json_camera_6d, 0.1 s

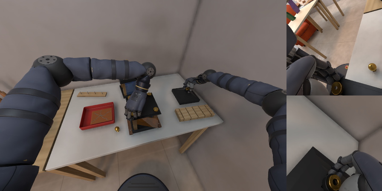R 352 -48 776, 2 71 71, -23 -69 69, 30, tips 15 23 124, 24 69 125, 6 68 125, -10 43 56, -22 42 51. L -49 92 491, 0 71 71, 51 -61 61, 29, tips 15 -24 124, 24 -68 125, 6 -69 125, -10 -40 66, -21 -39 60. Base. Head 0 45. Camera 590, 0 -71 -71
{"right": {"position": [0.352, -0.048, 0.776], "rotation": [-0.972, 0.176, -0.154, -0.234, -0.687, 0.688], "gripper": 0.030, "thumb": [0.015, 0.023, 0.124], "index": [0.024, 0.069, 0.125], "middle": [0.006, 0.068, 0.125], "ring": [-0.010, 0.043, 0.056], "little": [-0.022, 0.042, 0.051]}, "left": {"position": [-0.049, 0.092, 0.491], "rotation": [-0.858, -0.364, 0.362, 0.514, -0.607, 0.606], "gripper": 0.029, "thumb": [0.015, -0.024, 0.124], "index": [0.024, -0.068, 0.125], "middle": [0.006, -0.069, 0.125], "ring": [-0.010, -0.040, 0.066], "little": [-0.021, -0.039, 0.060]}, "base": [0.000, 0.000, 0.000], "head": [0.001, 0.782]}

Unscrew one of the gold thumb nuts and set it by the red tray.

{"right": {"position": [0.351, -0.047, 0.776], "rotation": [-0.962, 0.204, -0.180, -0.271, -0.684, 0.677], "gripper": 0.031, "thumb": [0.015, 0.022, 0.124], "index": [0.023, 0.070, 0.125], "middle": [0.006, 0.070, 0.125], "ring": [-0.010, 0.043, 0.056], "little": [-0.022, 0.042, 0.051]}, "left": {"position": [-0.050, 0.093, 0.491], "rotation": [-0.858, -0.364, 0.362, 0.513, -0.609, 0.605], "gripper": 0.020, "thumb": [0.015, -0.028, 0.124], "index": [0.024, -0.063, 0.125], "middle": [0.006, -0.063, 0.125], "ring": [-0.010, -0.040, 0.066], "little": [-0.021, -0.039, 0.060]}, "base": [0.000, 0.000, 0.000], "head": [0.002, 0.783]}
